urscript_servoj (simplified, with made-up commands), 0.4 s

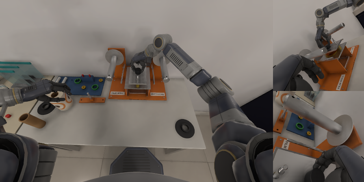R joints 18 72 -63 65 77 -70 -28, 599 -8 214, 3 0 -100, 41 91 1, 31, tips 15 23 124, 24 68 125, 6 70 126, -11 43 56, -22 42 51. L joints 97 43 -52 102 104 -96 -55, 371 340 262, 29 -37 -88, -55 69 -47, 28, tips 15 -25 125, 24 -69 126, 6 -68 125, -10 -41 66, -22 -39 59. Torso joints 580. Base. Head 0 54. Camera 108 1 671, 58 0 -81, 0 -100 0
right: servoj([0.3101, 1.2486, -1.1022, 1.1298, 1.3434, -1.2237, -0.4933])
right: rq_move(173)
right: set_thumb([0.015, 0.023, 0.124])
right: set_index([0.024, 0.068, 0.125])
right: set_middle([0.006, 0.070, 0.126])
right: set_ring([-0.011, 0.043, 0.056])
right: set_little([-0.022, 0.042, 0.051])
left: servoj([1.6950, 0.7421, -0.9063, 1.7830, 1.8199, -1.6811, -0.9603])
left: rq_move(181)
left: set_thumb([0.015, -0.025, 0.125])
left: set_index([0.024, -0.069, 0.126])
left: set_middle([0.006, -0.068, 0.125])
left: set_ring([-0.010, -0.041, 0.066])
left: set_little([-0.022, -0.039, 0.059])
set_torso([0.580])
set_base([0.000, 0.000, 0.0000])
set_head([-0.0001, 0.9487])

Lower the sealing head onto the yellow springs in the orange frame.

right: servoj([0.3075, 1.2478, -1.0997, 1.1267, 1.3412, -1.2248, -0.4956])
right: rq_move(211)
right: set_thumb([0.016, 0.032, 0.122])
right: set_index([0.023, 0.064, 0.124])
right: set_middle([0.006, 0.064, 0.124])
right: set_little([-0.022, 0.041, 0.051])
left: servoj([1.6957, 0.7396, -0.9078, 1.7820, 1.8178, -1.6811, -0.9629])
left: rq_move(142)
left: set_thumb([0.015, -0.017, 0.125])
left: set_index([0.024, -0.076, 0.126])
left: set_middle([0.006, -0.076, 0.126])
left: set_ring([-0.010, -0.041, 0.065])
left: set_little([-0.022, -0.040, 0.059])
set_base([0.000, 0.000, -0.0002])
